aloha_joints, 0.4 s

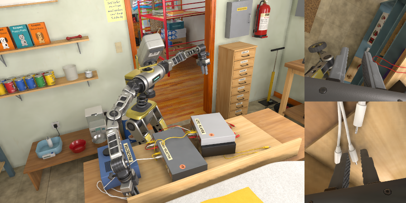R joints 57 77 -74 36 -65 70 105, 357 -692 35, 23 11 -97, -44 90 0, 19. L joints 85 87 -59 119 -85 107 -86, 345 397 273, 17 5 -98, 88 -46 13, 24. Torso joints 398. Base. Camera 840 -1186 897, -49 74 -47, 86 51 -10
[1.490, 1.522, -1.021, 2.071, -1.476, 1.865, -1.500, 0.22, 0.987, 1.352, -1.291, 0.626, -1.143, 1.225, 1.835, 0.17, 0.398, 0.000, 0.000, 0.000]

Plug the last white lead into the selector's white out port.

[1.490, 1.520, -1.021, 2.070, -1.476, 1.867, -1.498, 0.22, 0.962, 1.323, -1.291, 0.590, -1.125, 1.204, 1.816, 0.17, 0.398, 0.000, 0.000, 0.000]
